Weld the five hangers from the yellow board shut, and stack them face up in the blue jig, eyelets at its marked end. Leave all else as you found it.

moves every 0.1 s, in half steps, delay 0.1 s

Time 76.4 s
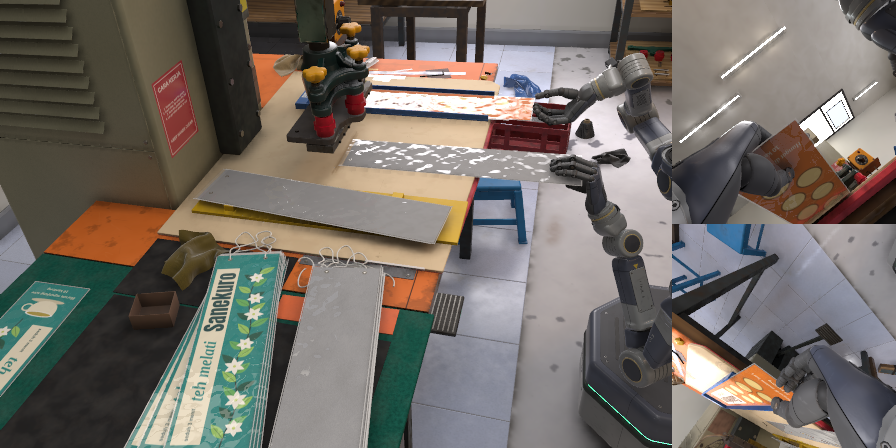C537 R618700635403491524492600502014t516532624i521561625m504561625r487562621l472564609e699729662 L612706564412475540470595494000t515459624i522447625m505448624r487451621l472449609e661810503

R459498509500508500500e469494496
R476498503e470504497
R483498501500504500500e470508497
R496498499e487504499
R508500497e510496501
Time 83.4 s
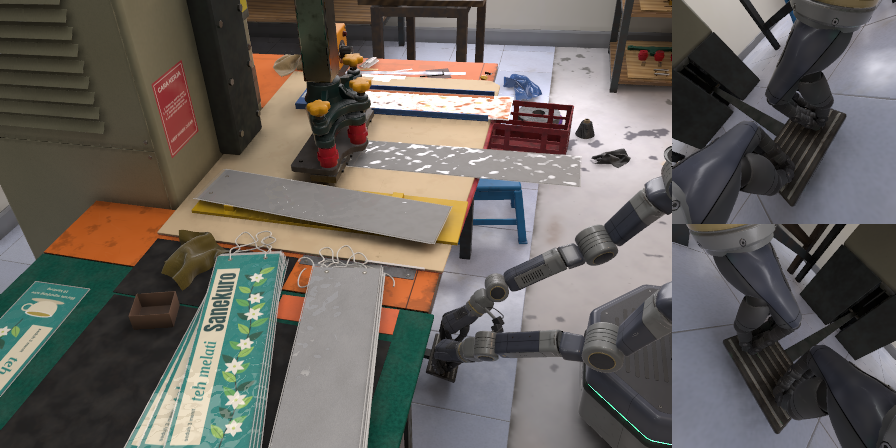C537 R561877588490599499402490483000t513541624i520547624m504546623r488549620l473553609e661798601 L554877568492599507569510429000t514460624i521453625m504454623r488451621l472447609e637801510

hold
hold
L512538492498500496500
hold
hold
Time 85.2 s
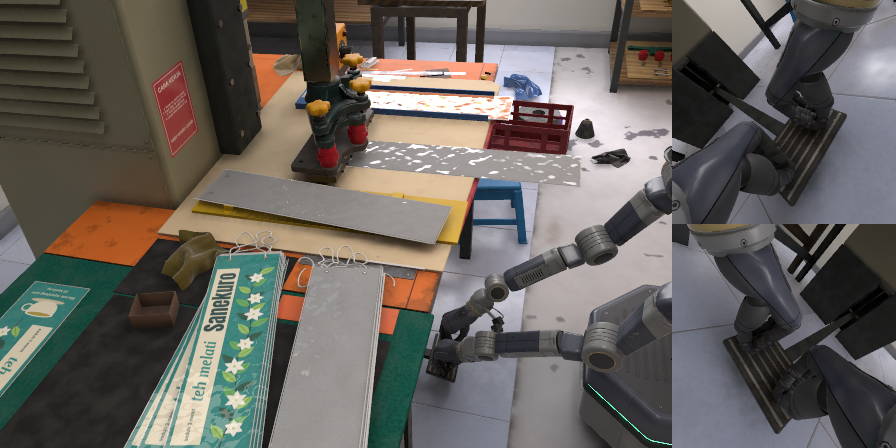C537 R561877588490599499402490483000t513541624i520547624m504546623r488549620l473553609e661798601 L554877568493599507570510429000t514460624i521453624m504454623r488451621l472447609e637801510

R517490502 L512492492
R514458502 L511460494
R511432502 L509434492
R507414504 L507416495e520508499
R504396504m501498499 L504396498t503485495i500506498
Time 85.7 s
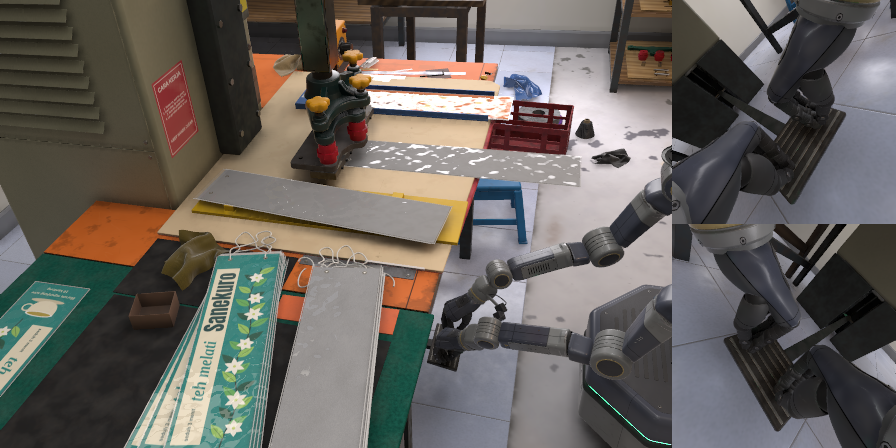C537 R562862588491600498402491483000t513543624i520549625m504548624r487551622l473553609e668802604 L556862567494600507570509429000t514459624i521452625m504453624r488450622l472447609e642804507

R502392504e500492518 L501394499i500505498
R503394503i500490496 L501396499t502487496
R503394503 L503396500t502492498i499503499m501500500
R506394500501500499500 L505396497501500501500t502494499i499503499
R521400500502506513500t502510496i499493497m500499499r500502500l499502500 L516400466515502510500t502498499i499500500m500497500r500497500l500497500
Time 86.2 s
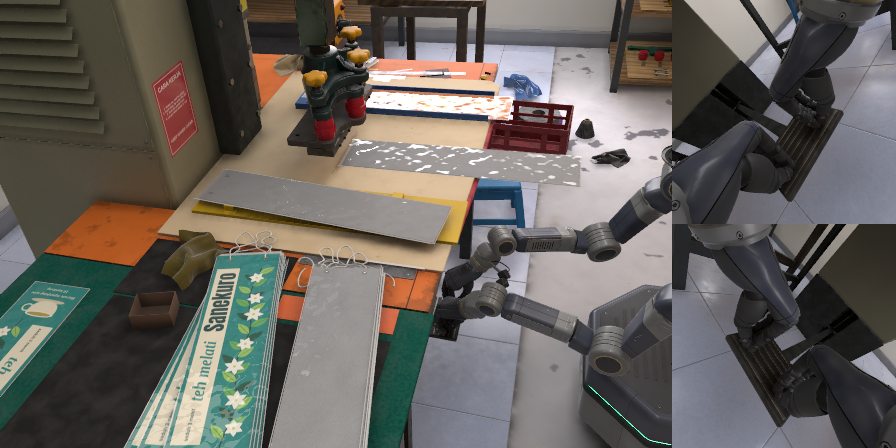C537 R562834588491600498402491483000t514545623i521551626m505549625r487551622l473553609e667801607 L556834567494600507570509429000t514457624i522451625m504451625r488450622l472447609e642803509

R541406502503512527500t501498499i500503499m500506500r500507500l500505500 L529406429532506521500t501505500i500495501m500494500r500492500l499492500
R551406503503516535500t501489501i500508500m500506499r500510500l498510500 L533404412541508526500t501510500i500491500m500489501l500492500
R551408503503516535500t501488501i500510501m500507500l500509500 L535406410543508527500t501510500i500488500m500489500r500490500l500491500
R551410503503516535500i499508500m500508501r500505500 L535408413543506527500i500489500m500492500l500494500
R550410501505516537500l501503500 L535408413543506527500t500504500i500494499l501496500
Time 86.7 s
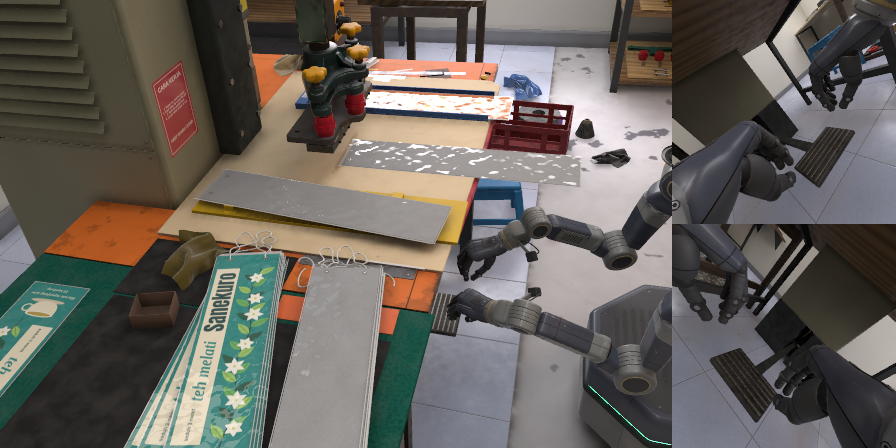C537 R572808589468595503405468493005t515537624i522558626m504555624r487560621l472561609e679806604 L562807551478591535561541432008t515465624i521444626m504441626r488441622l472439609e652809499

R550412501505516537500 L533406412541508526500
R550412501503516535500 L533408412540508527500
R550414501503516535500 L531408415540506527500
R547414502503516535500 L528406418538504523500
R547416502503516535500 L525402421534502522500
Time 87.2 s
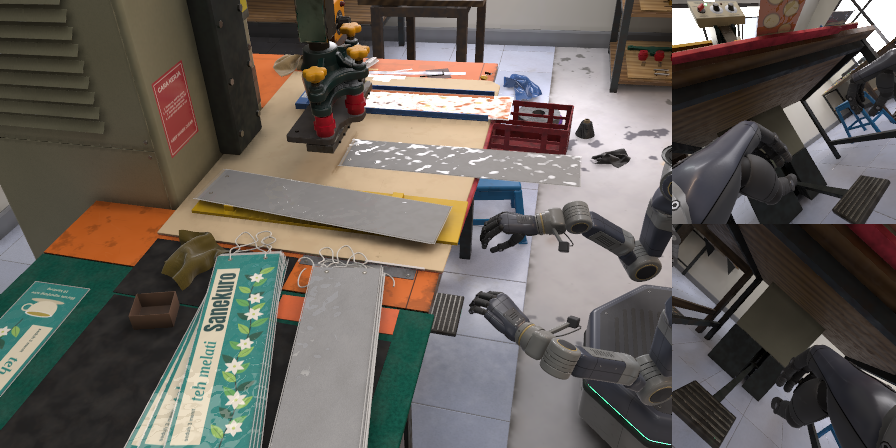C537 R585781590436576515424435506014t515532624i521562625m504561625r487561621l473564609e692811596 L570778526460559570540580455017t515469624i521438625m504437625r488437622l473435609e660811493

R548416500503514535500 L523400424530500521500
R548416500505514534500 L518398425525496517500
R548416500505516534500 L514394430519492514500
R547418499506516532500 L508392437512488511500e421476499
R548418500506514532500 L501388442506486505500
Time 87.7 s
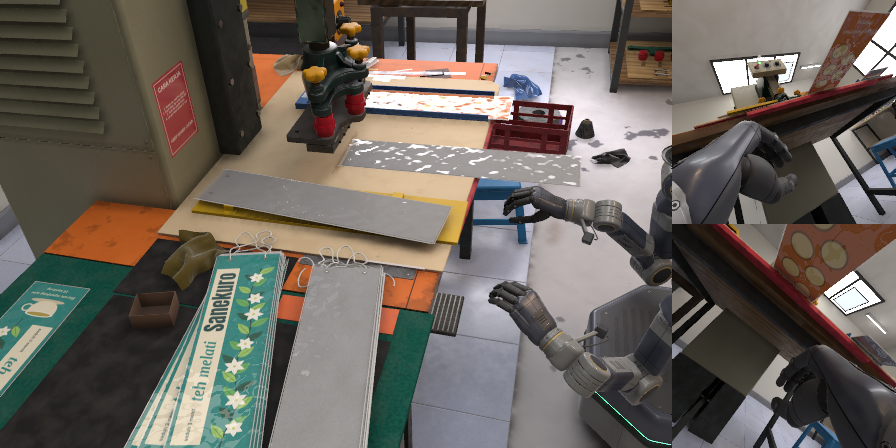C537 R598756590418551528451414512014t515532624i521562625m504561625r487561621l473564609e700812592 L574749506449534579526594477017t515469624i521438625m504437625r488437622l473435609e650809492

R548418500507514531500 L494384449497478497500
R549418499507512528500 L488382457488472492500
R549418499509512526500 L478380464482468487500
R549418499510512525500 L467378471478464483500
R547418496510510525500e441488515 L459384480476466484500
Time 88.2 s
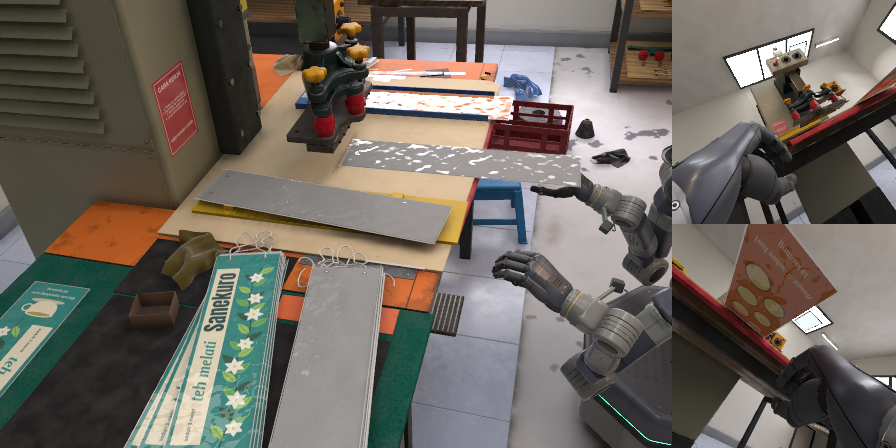C537 R611732590412525541477403509014t515532624i521562625m504561625r487561621l473564609e695812593 L570717493434544561538589476017t515469624i521438625m504437625r488437622l473435609e618792484

R542420495510508522500 L453396487479468487500
R534422495510506519500 L442420499484474488500
R522426493508502518500 L434442511488480489500
R512438492506502514500 L426464523493488493500
R508454494505500510500 L425478530497492497500
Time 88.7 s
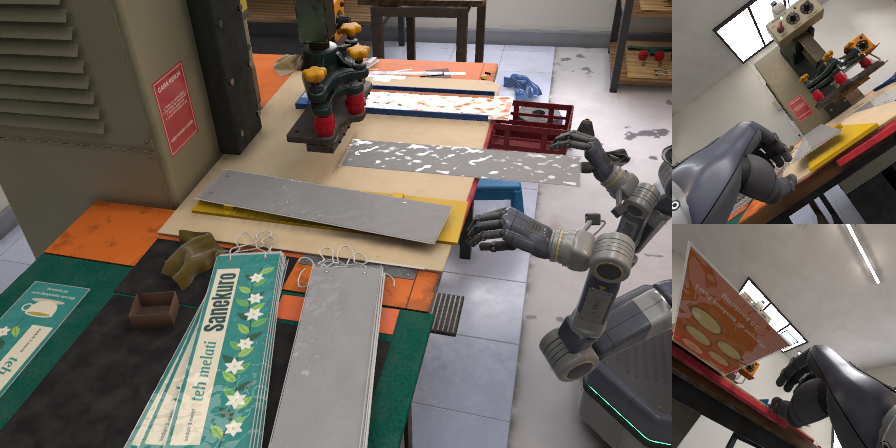C537 R620710589412504547497400502014t515532624i521562625m504561625r487561621l473564609e674806596 L554694490429561535555579474017t515469624i521438625m504437625r488437622l473435609e601761473

R504476498 L436490526499494499500
R503492500 L454492521499496499500
L475496513
hold
hold
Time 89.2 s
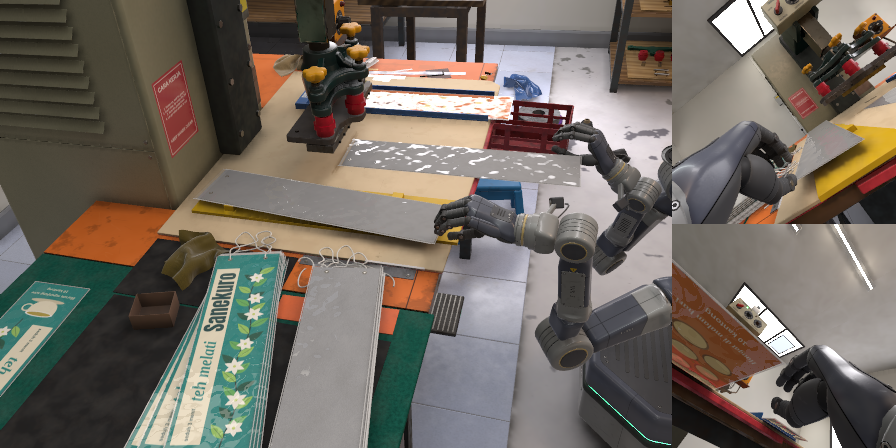C537 R620705588412501547499400500014t515532624i521562625m504561625r487561621l473564609e666802596 L541692495429563531558578475017t515469624i521438625m504437625r488437622l473435609e598756476

hold
R501500501
hold
R501500501 L500498503
L502498504
R503500503
hold
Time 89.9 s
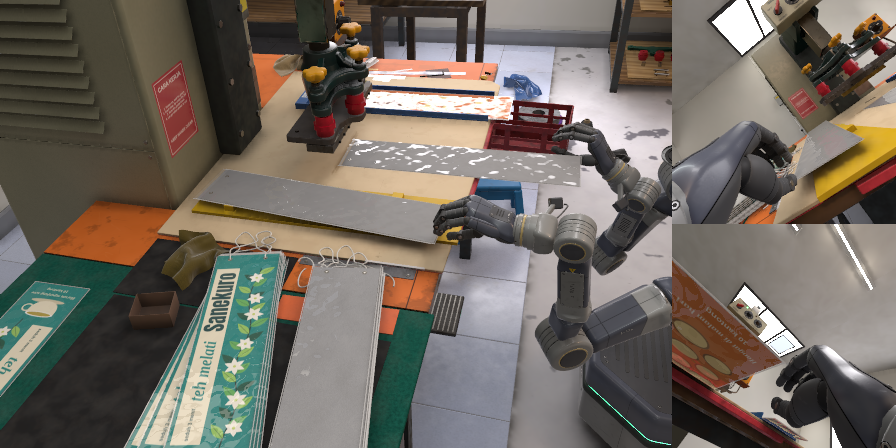C537 R620705588412501547499400500014t515532624i521562625m504561625r487561621l473564609e666802596 L541692495429563532558578475017t515469624i521438625m504437625r488437622l473435609e599756476

R501500501
hold
R498500493 L500504500500500503500
R492500476500496500500 L499514501502500507500
R483500456501492501500 L497522503505500512500
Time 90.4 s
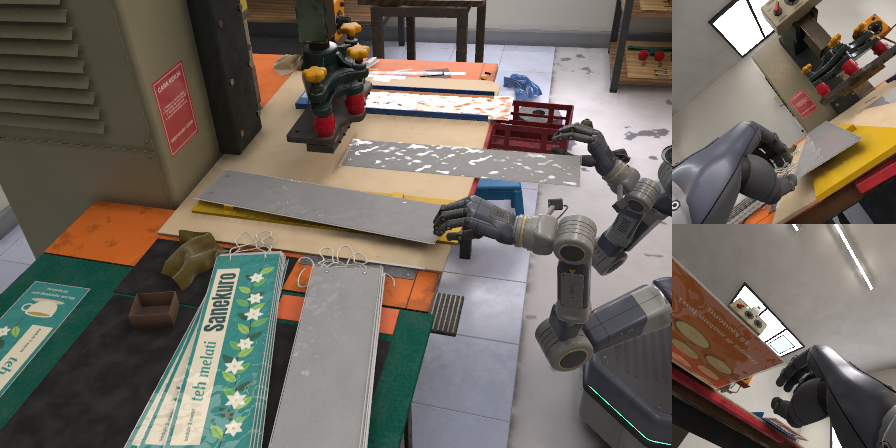C537 R620705588412501547499400500014t515532624i521562625m504561625r487561621l473564609e666802596 L541693495428562532557578475017t515469624i521438625m504437625r488437622l473435609e599757476

R477498436501488501500 L496528504508500515500
R472498427501486501500 L492526506506500514500
R474500434503488500500 L489514506503500508500
R476500443503490500500 L488504508502500504500
R475500450504490498500 L488498508
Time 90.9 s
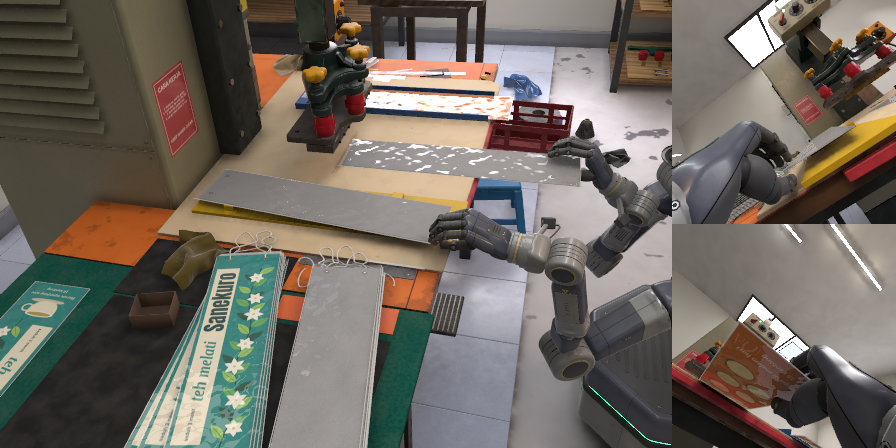C537 R612705569407500536500400498014t515532624i521562625m504561625r487561621l473564609e661800591 L538699497422552535548585479017t515469624i521438625m504437625r488437622l473435609e603769480

R478498459504490498500t500505500i500496500m500495500r500495500l500495500e481488497 L489498506
R484498470504494498500e486490501 L495498503
R489500482504496498500i500496500m500495500r500495500l500494500e493494502 L499498501500500503500t500495500i500504500m500505500r500505500l500505500
R497500492504498498500t500504500i500496500m500495500r500495500l500494500
Rt500504500i500496500m500495500r500495500l500494500 L501498501500500503500t500495500m500505500r500505500l500505500
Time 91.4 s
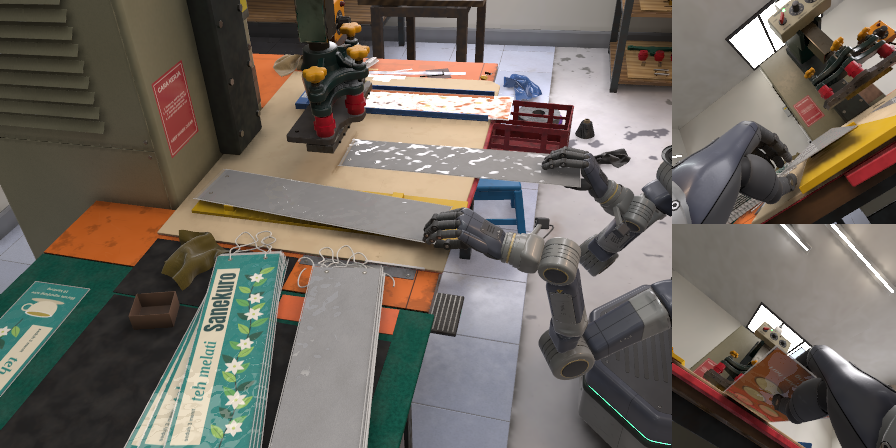C537 R607705560405500531498400494005t515537624i521558625m504556625r487556622l472558609e657797589 L535699498421551535547586479013t515467624i521439625m504439625r487439622l473437609e603769481

R501498501503500500500i500495500m500495500r500495500 L503498503502500504500t500495500i500504500m500505500r500505500l500505500
R501498501506500500500t500504500i500495500 Lt500496500i500504500m500505500r500505500l500505500
R501500501506500500500t500503499i500499499m500499499r500496500l500497500 L503498500500500503500t500495500i500504500m500505500r500505500l500505500
R503494503506500503500t501510496i500497498m500498498 L511496497502500504500t500500499i500504500m500503500r500505500l500504500
R504482504509500508500t502517493i500493496m500496497 L528496490t500500499i500504500m500500499
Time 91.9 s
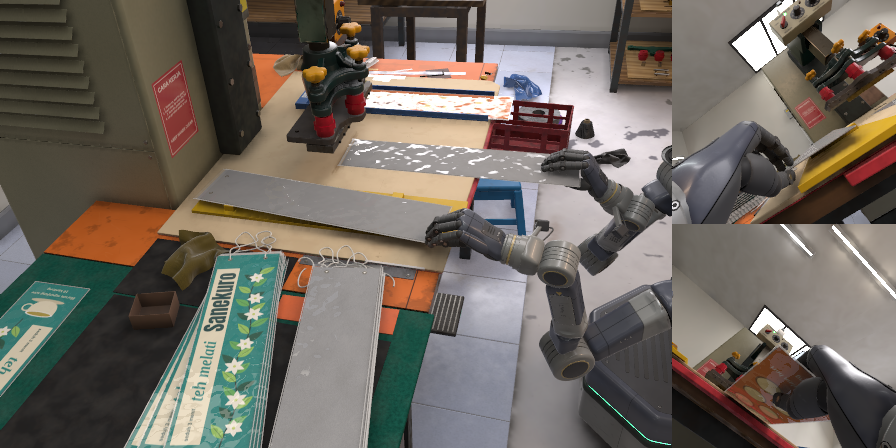C537 R607705560405499531498401490000t515539625i521553625m504552626r487550622l472552610e657797590 L535699498420549535544587480002t515463625i521445625m504445626r487447622l473445609e603771481

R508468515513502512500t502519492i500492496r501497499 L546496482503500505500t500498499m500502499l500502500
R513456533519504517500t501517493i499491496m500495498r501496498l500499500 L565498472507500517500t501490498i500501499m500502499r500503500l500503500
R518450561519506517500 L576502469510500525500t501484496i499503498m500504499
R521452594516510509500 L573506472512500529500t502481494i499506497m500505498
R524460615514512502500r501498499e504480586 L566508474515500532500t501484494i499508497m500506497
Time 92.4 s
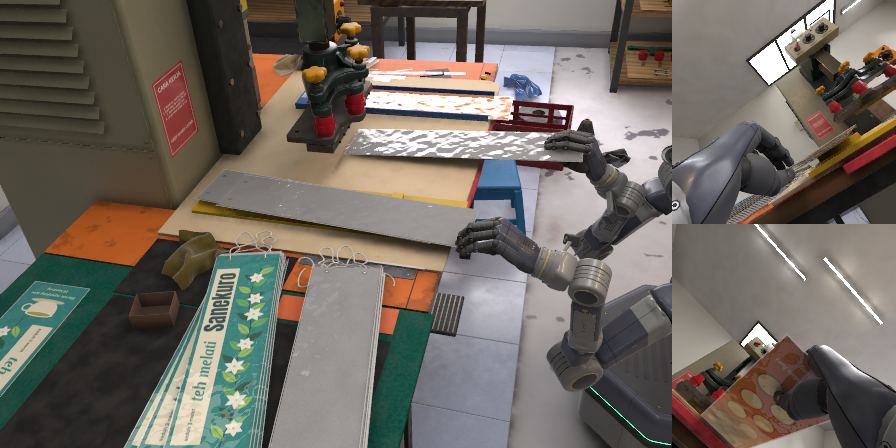C537 R610694570407483533508404475000t516541624i520554625m504551625r487548621l472550610e657796598 L551698491414534538531594486000t515460624i521446625m504446626r487451622l472449609e608779480

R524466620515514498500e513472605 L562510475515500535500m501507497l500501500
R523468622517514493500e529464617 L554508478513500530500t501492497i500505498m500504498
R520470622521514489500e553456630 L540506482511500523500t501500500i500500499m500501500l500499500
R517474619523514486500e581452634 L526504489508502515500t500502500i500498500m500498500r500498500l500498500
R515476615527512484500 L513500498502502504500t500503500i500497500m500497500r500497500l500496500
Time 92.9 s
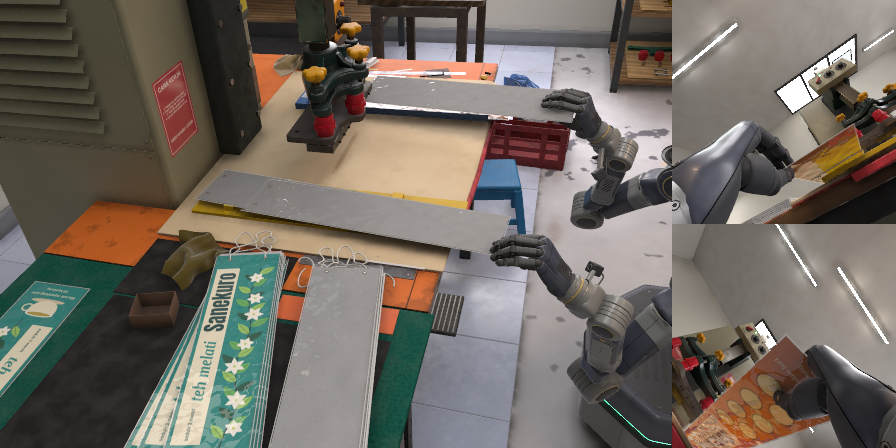C537 R615685604411483543498409458000t517541624i520554625m504551625r488548621l472550609e663787628 L564700485408505540505600498000t515460624i521446625m504446626r487452622l472449609e622795484

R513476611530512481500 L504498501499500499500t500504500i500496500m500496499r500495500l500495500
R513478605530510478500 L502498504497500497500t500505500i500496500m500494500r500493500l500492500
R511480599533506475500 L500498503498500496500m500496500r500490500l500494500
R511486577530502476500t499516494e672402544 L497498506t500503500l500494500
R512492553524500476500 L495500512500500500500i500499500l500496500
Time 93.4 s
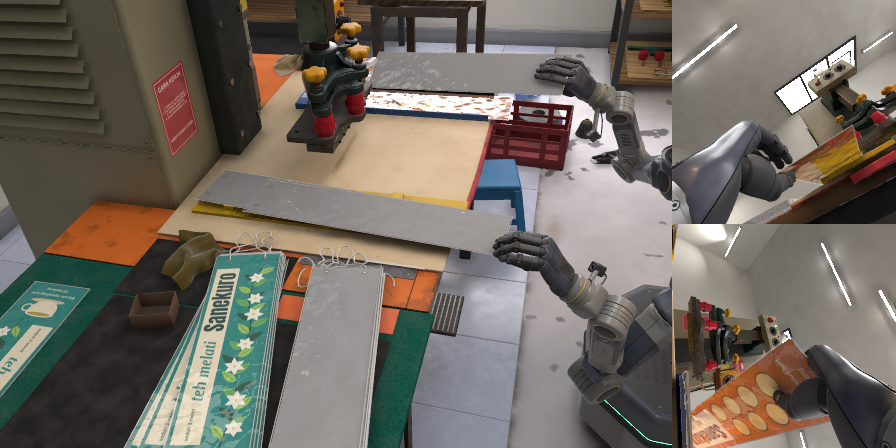C537 R618680631412487546478426437000t517542623i520554625m504551625r488548621l472550609e702768656 L565700486409507540506600497009t515465624i521441625m504440626r487444622l472442609e623795483

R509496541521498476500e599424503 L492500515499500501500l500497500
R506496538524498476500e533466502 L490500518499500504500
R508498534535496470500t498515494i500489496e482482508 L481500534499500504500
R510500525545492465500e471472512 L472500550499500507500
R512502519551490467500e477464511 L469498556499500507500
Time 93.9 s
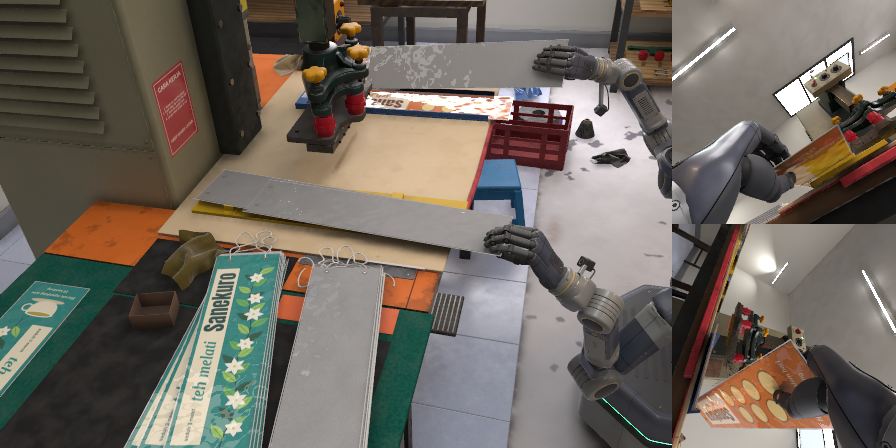C537 R621679645410499543462457418000t517542624i520555625m504551625r488547621l472550609e721751659 L561699493409505540503600496011t515466624i521440625m504440626r487439622l472437609e624796487

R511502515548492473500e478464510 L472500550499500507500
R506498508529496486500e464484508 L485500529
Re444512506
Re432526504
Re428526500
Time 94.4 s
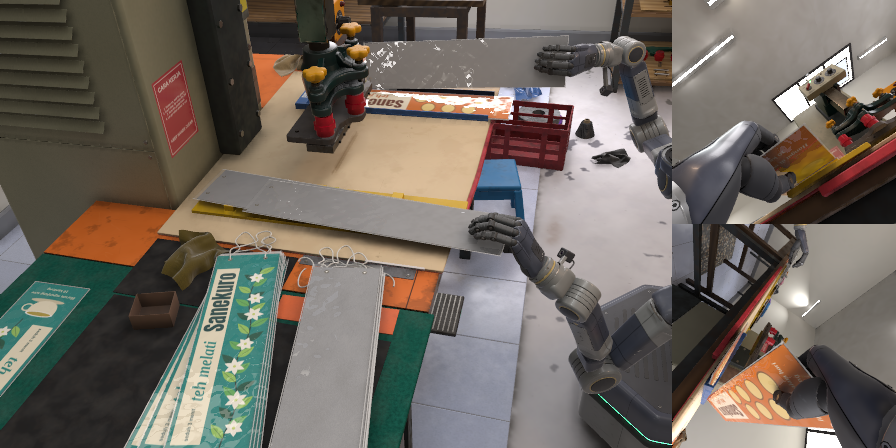C537 R622680648408503538462487409000t517542624i520554625m504551625r488547621l472550609e712746662 L556699502408501540499600496011t515466624i521440625m504440626r487439622l472437609e625797492

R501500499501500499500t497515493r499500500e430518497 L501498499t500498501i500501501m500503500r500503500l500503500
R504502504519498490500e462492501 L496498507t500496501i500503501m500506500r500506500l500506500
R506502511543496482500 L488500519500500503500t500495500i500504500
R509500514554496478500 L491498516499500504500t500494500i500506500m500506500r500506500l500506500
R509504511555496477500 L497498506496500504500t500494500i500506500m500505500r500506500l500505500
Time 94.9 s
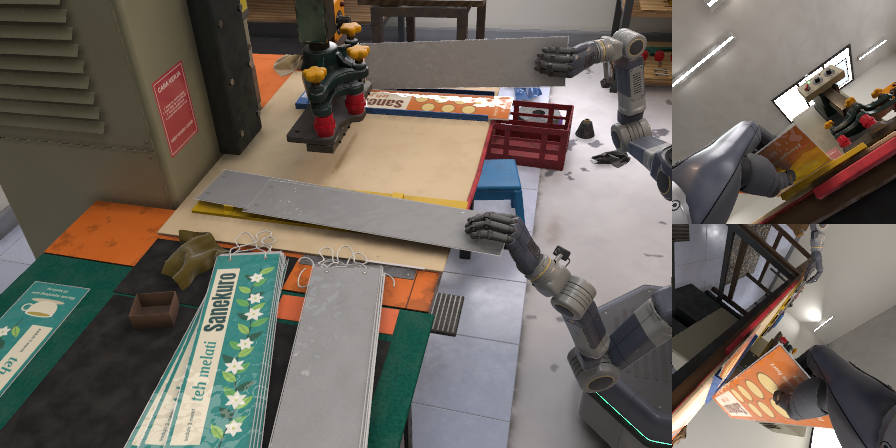C537 R623680649407503537464510407000t517541624i520554625m504551625r487547621l472550609e699746662 L555699505408500540498600495003t515462625i521443626m504445626r487444622l472443609e625797493

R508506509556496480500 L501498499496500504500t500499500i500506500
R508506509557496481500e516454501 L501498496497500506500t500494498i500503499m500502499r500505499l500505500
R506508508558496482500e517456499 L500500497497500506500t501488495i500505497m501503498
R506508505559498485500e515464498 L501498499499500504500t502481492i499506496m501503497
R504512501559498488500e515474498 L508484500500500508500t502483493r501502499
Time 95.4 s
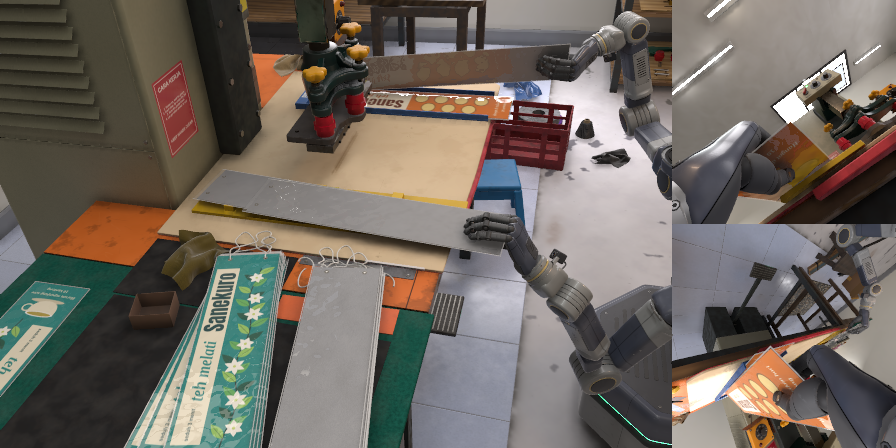C537 R625683652406501534474563427000t516541624i520554625m504551625r487547621l472550609e702733663 L554699505408497540493599492000t515460625i521447626m504448625r487450622l472450610e625797491

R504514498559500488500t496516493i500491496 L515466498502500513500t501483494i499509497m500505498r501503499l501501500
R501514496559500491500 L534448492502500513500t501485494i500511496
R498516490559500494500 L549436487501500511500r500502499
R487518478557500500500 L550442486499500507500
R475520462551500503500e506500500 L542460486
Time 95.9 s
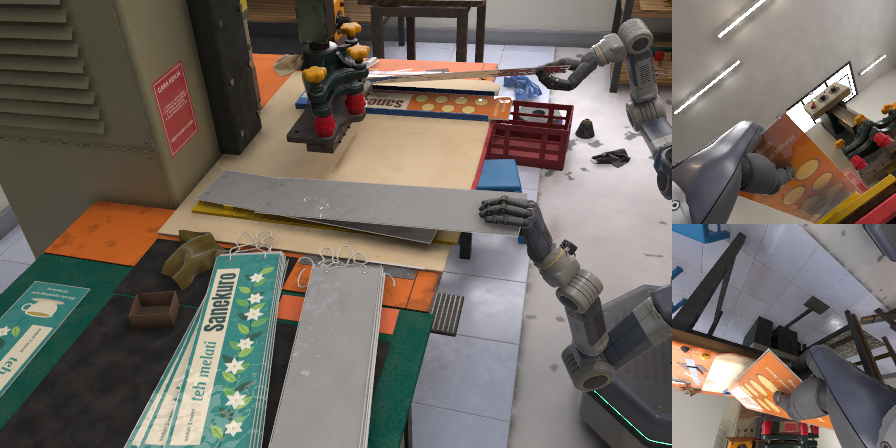C537 R625686651405492532481593468000t516541624i521553625m504551625r487548621l472550609e706729662 L561688503409488540484598493000t516459624i521446626m504449625r488451622l473451610e620793491

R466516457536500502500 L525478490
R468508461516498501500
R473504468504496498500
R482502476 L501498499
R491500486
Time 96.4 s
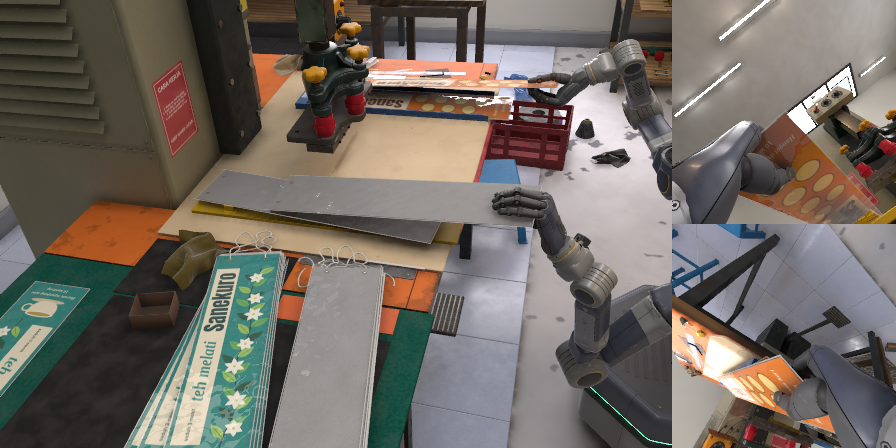C537 R616690641405484526482598494000t516541624i521554624m504551625r487548621l472550609e704727662 L567683502409488540484598493000t516459624i522446626m504449625r487451621l473451610e617790490

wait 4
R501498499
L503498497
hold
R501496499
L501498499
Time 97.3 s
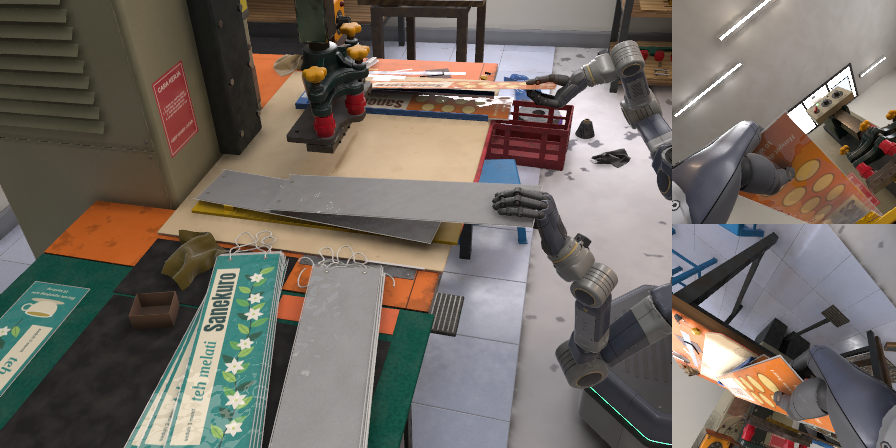C537 R615690640405484526482598494000t516541624i521553624m504551625r487548621l472550609e702726662 L567683501409488540484598493000t516459624i522446626m504449625r487451621l473451610e616789490

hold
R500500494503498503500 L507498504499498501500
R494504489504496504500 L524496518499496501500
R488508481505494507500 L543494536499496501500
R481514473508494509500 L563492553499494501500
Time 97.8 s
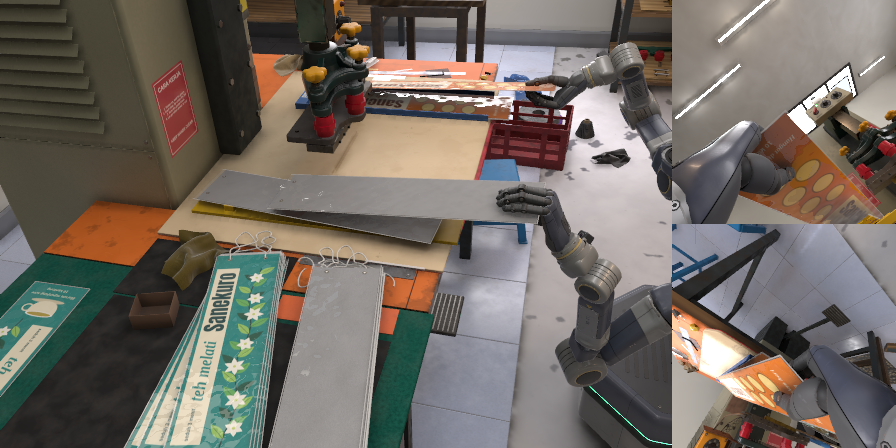C537 R614691638405482524480598496000t516541624i521553624m504551625r487548621l472550609e702727662 L570682504409488539483598491000t516459624i522446626m504449625r487451621l473451610e616789491

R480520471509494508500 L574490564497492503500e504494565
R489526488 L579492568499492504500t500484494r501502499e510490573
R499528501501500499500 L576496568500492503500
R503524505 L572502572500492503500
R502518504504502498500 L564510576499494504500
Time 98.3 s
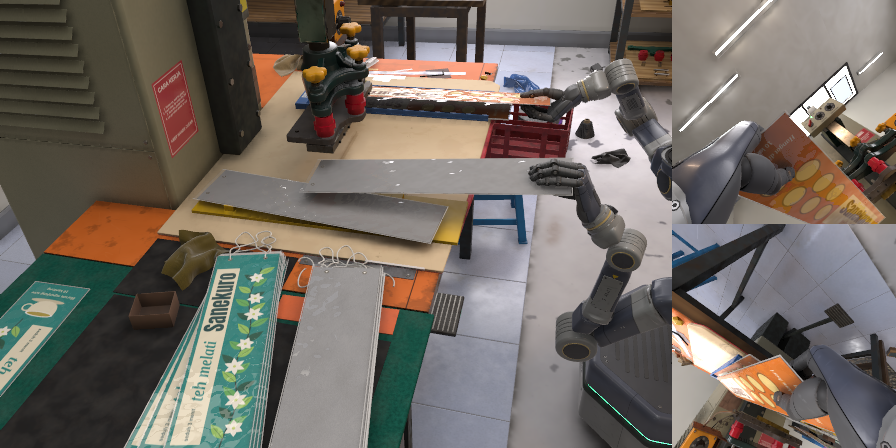C537 R610697635405478520478597499000t516541624i521554624m504551625r487548621l472550609e700732663 L590681522406487532482598489000t516459624i522447625m504449625r488451621l473451610e619788508

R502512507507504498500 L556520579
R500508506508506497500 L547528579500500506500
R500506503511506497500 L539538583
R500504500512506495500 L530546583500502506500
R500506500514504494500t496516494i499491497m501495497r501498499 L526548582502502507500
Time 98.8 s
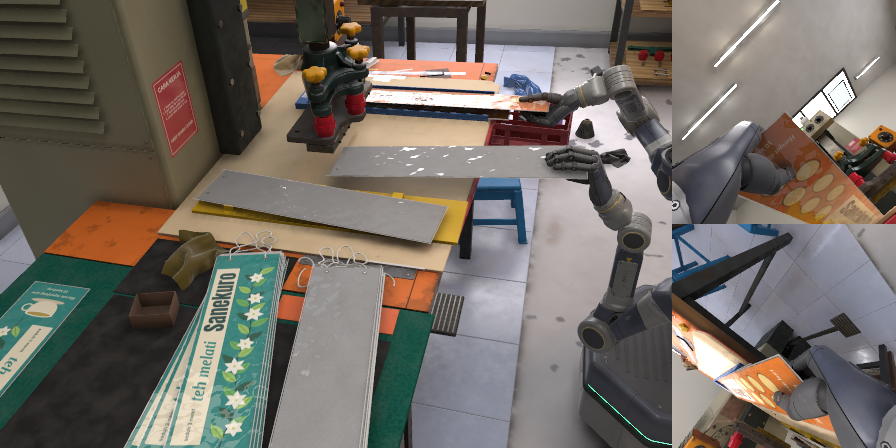C537 R610700636405479523480598506000t516541624i521554624m504551625r487548621l472550609e701732663 L603688543406484531480597489000t516459624i522447625m504449625r488451621l473451610e640798521

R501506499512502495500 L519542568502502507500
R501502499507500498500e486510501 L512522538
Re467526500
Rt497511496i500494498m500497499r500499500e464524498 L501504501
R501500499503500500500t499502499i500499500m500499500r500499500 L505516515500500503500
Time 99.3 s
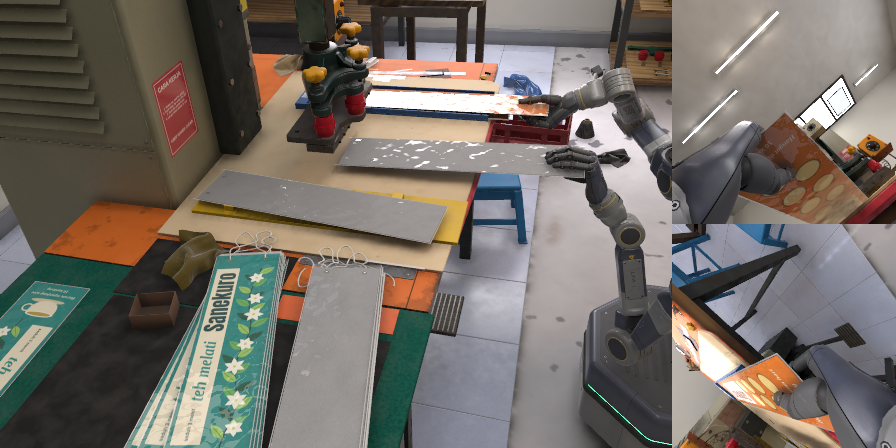C537 R610702637404481523484598515000t515541624i520553625m505551625r487548621l472550609e698733663 L607696557407481532476597490000t516459624i522447625m504449625r488451621l473451610e656805516

R501502499504500498500t500499500i500501500m500501500r500501500l500501500 L509526526502502504500
R501502499498500496500t500498500i500502500m500502500r500503500l500503500 L509530526
R500502497494500495500t500497500i500504500m500504500r500504500l500504500 L507530519502500504500
R501502496491498495500t500495500i500506500m500508500r500504500l500506500 L503526511
R508502497491498495500t500495500r501508499l500512500 L503518505
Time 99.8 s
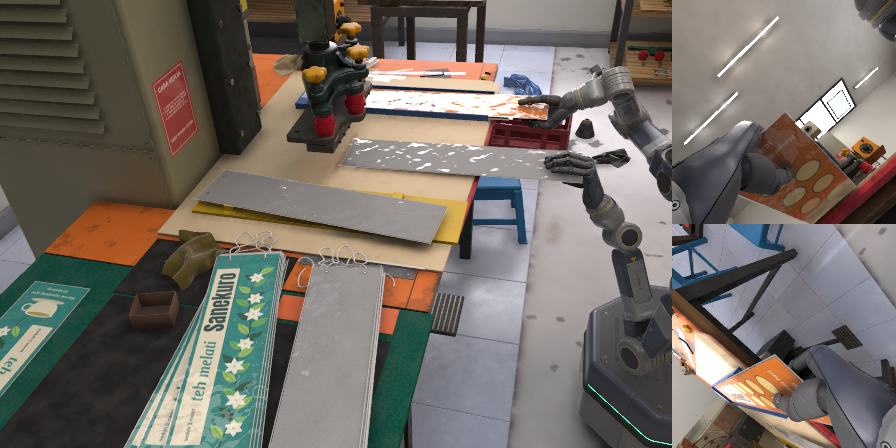C537 R610703637404485523488598513003t515537624i521557625m505554625r487551621l472553609e696733662 L609704564408478533474596491000t516459624i522447625m504449625r488451621l473451610e662809511

R528500493493498496500t500496500r500509500l500509500 L501508501
R550498486494496497500m499502500r500510500e543494503
R575498479496494499500i500501500r500505501l500502500e562496502
R589498475494494500500e581496497
R589500475493494499500m500501500e575502494
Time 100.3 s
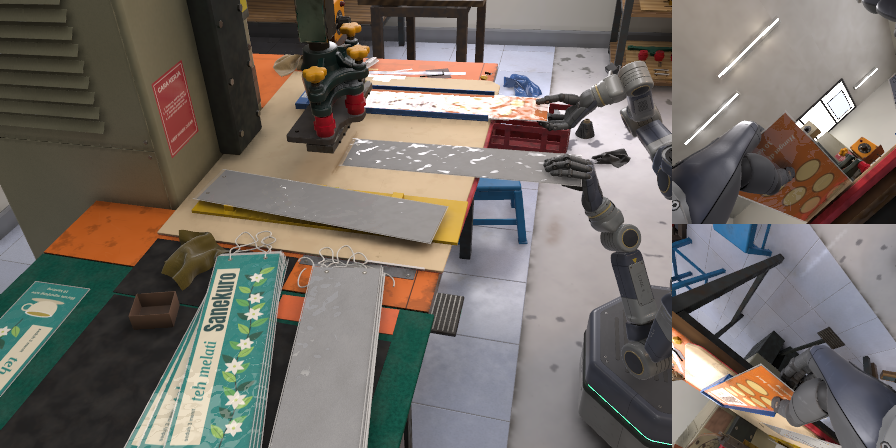C537 R623703633403489520490599506013t515533624i521561625m504561625r488563622l472563609e704733663 L609705564408478533473596491000t516459624i522447625m504449625r488451621l473451610e664809508

R579498477494494497500e538512496
R549494487497494497500
R518486495500494500500
R496476502
R478476504
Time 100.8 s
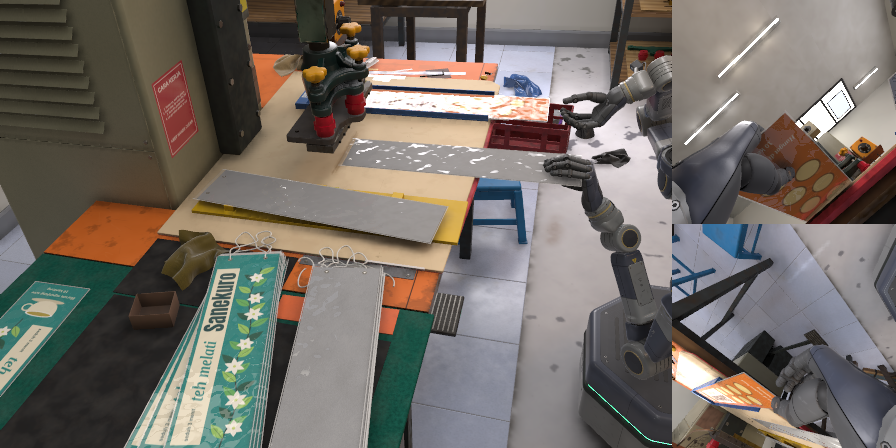C537 R637702629402491515491600502014t515533624i521561625m504562625r488562622l472564609e714734662 L609706564408478533474596491000t516459624i522447625m504449625r488451621l473451610e664809508

R457488510500504500500
R441498515500508500500
R433500515500510500500
R429500514500512500500e470476500
R427498515500512500500e454478497
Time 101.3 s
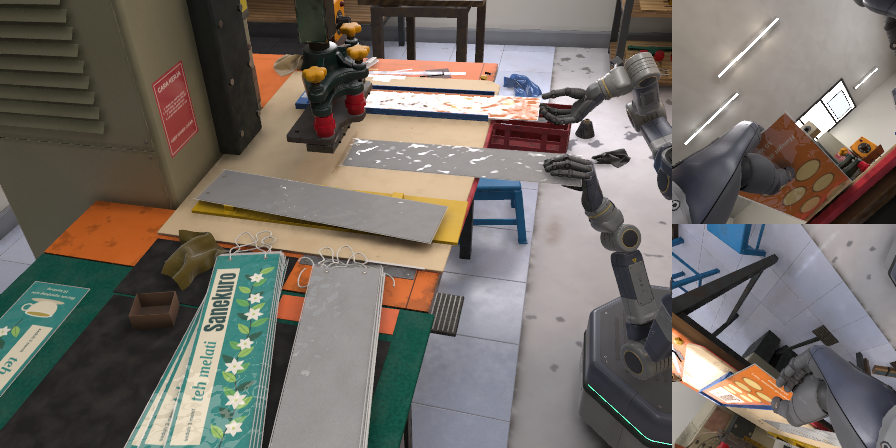C537 R622700634403491521491600502013t515533624i521560625m504562625r488562622l472564609e706729662 L609705564408478533474596491000t516459624i522447625m504449625r488451621l473451610e664809508

R434498514500512500500i501501501e432498498
R451498510499510501500e433510497
R469498505e450514496
R482498502501504501500e471506496
R489500501
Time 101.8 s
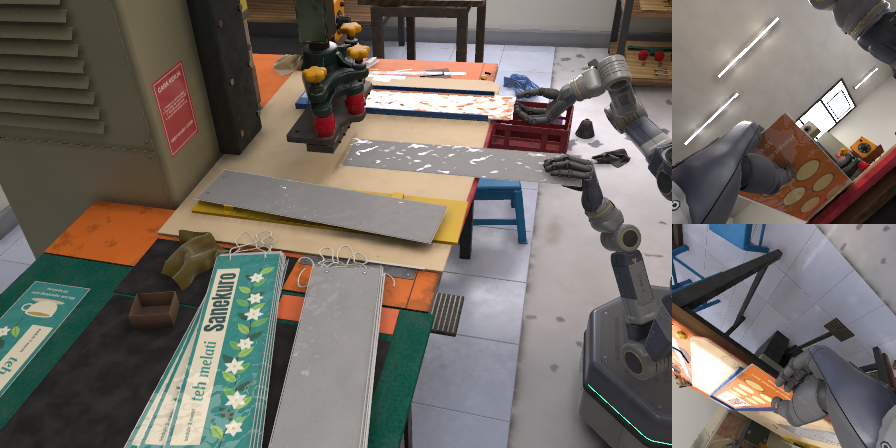C537 R609700637405491528491600502014t515533624i521561626m504562625r488562622l472564609e692728661 L609706564408478533474596491000t516459624i522447625m504449625r488451621l473451610e664809508

R501498499i499500500
R515498495
R529498488
R533498487
R521498492
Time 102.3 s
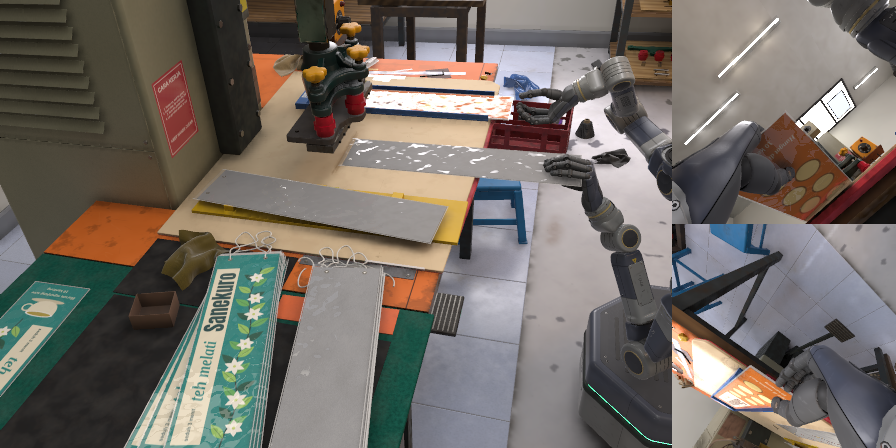C537 R611700636405490530491600503014t515533624i521561626m504562625r488562622l472564609e691728661 L609705564408478533474596491000t516459624i522447625m504449625r488451621l473451610e664809508

hold
hold
hold
Lt499484494
R501498496
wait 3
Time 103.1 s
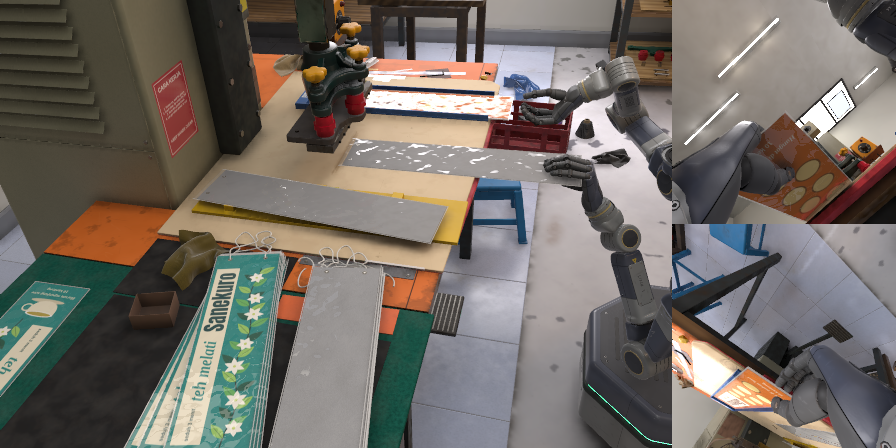C537 R613700636405490530491600503014t515533624i521561626m504562625r488562622l472564609e692728662 L609705564408478533474596491000t516459624i522447626m504449625r488451621l473451610e664809508

R508506491487500502500e513500501 L501500499500500500500t499490497i499507498m500503499r500501499
R515516484473500503500e527508506 Lt500498499i500502499m500501499r500501500
R519532479459498509500e522542506 L503498497t500501500i500499500m500499500r500499500l500499500
R518546476451496516500t500504500i500495500m500496500r500496500l500495500 L503498497500500500500t500502500i500497500m500497500r500497500l500497500
R511558478447494520500t500505500i500494500m500495500r500495500l500494500 L501500499500500497500t500503500i500496500m500496500r500496500l500496500
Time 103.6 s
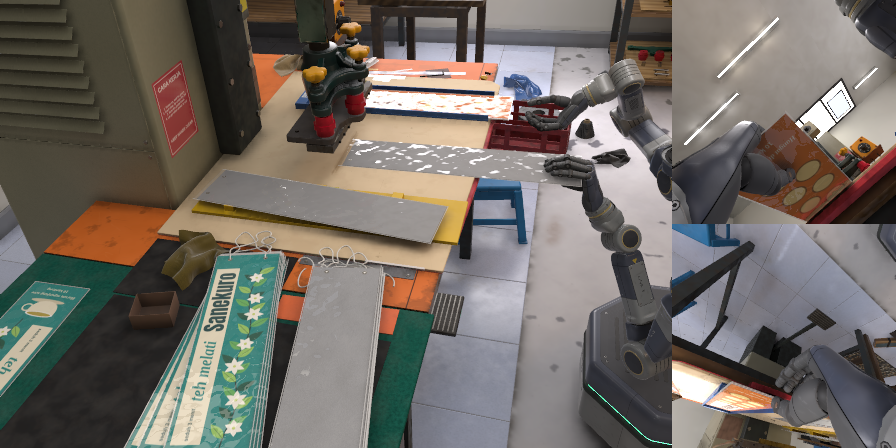C537 R616705632405493531486597479014t515533624i521561626m504562625r488562622l472564609e696732662 L609706564408478533474596490000t516461625i522445626m504448625r488450622l473450610e664809508

R506564478447494523500i500494500m500495500r500495500l501494500 L500498497t500505500i500495500m500493500r500493500l500494500
R502568480449494524500t500505500i500493500m500495500r500494500l501494500 L504496493504500490500t500505500m500493500r500492500l500489500
R499570480449496524500t500504500m500495500r500495500l500495500 L506494484507498480500r500493500
R495572479446498522500t500504500m500495500r500494500 L503494460511492472500i499499500l500494500
R487572475446500519500t500502500i500497499m500499500 L496494432514488472500l500497500
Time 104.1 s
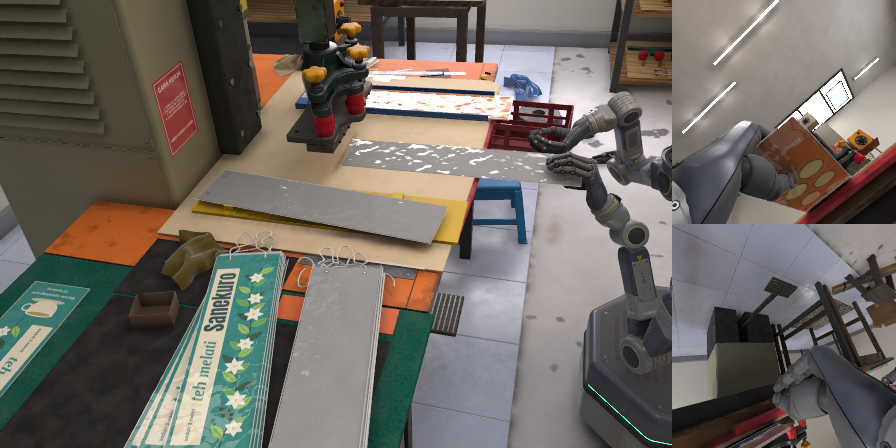C537 R617724627406487532468569435000t515539625i521552626m504554625r488554622l472554610e698769656 L610705562406488531485599494012t516466625i522440626m504440625r488441621l473439610e664809512

R480570471446506513500t500508497i500494498m500498499 L487498416510486480500t499500500r500499500
R474568469444510503500t501516494i500491496m500497498 L478502408508484488500
R467564468445512496500m500496498 L472514408504482493500
R463560467446514492500t501505499i499496499m500499500 L469532421500484494500t500495500i500505500m500505500r500504500l500505500
R458556466447516487500t501502500i499497499m500500501 L468566464497492492500t500494500i500506500l500506500
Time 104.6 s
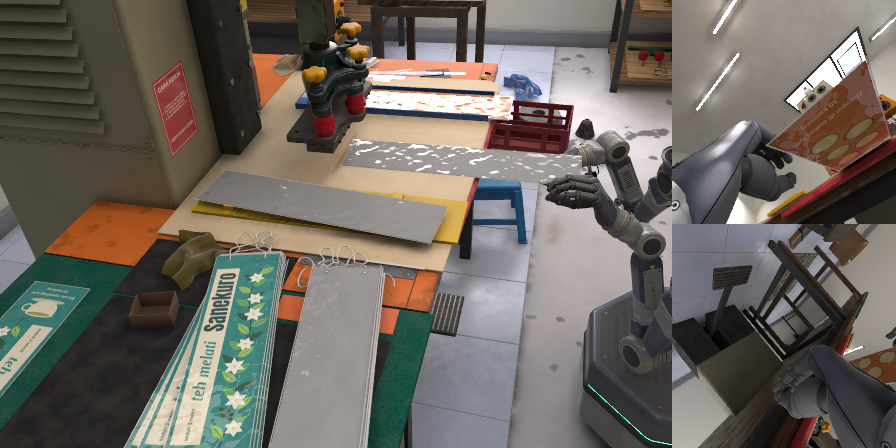C537 R609743619410501544458525413000t515544623i522551626m504551624r488551622l472553610e698799631 L604708538401500516500600500012t515467625i521440626m504439625r488439621l473437610e664808512

R456552466448518483500 L466596508495500485500t500494500i500506500m500506500r500505500l500506500
R454550467448518480500 L464606535492504476500t500494500i500507500m500506500r500505500l500506500
R453546466449516479500t500503499 L460604545488508471500i500504500m500503500r500505500l500505500
R451544467450516475500i500497499 L456602546485512465500t501494498i500505498m500502499r500505500
R450544469452518473500 L454602542482514463500t501488495i499508497m500503498r500503500
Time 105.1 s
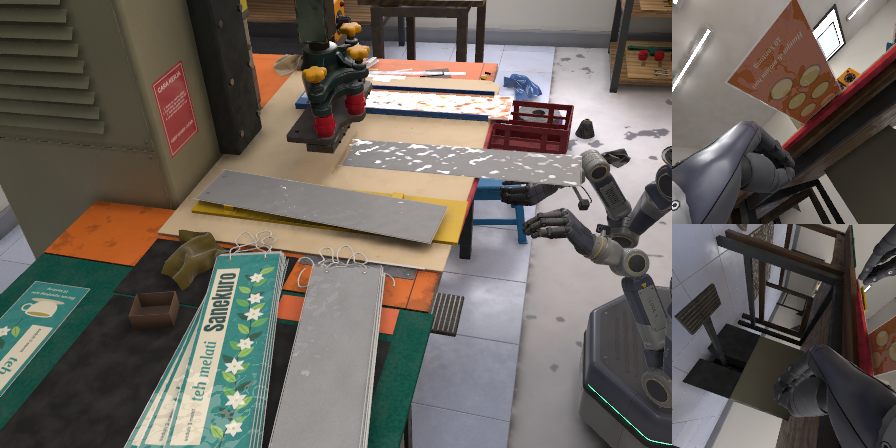C537 R598758611420536548446493416000t515542624i521552626m504551625r488551622l472553610e689803622 L595732542403518518517598493000t515459625i521447626m504447626r488446622l472446610e670813491

R449544470452518473500 L453604538481516461500t502483493i499510496m500505498
R447544469452518473500 L451604534481516459500t501491497i500506498m500502499
R447546469452518473500 L451602531479518457500t501497499i500504498m500501500
R447552472452518473500 L451604528478520456500
R447558472455520473500 L451604528480520456500t501497499i499503499
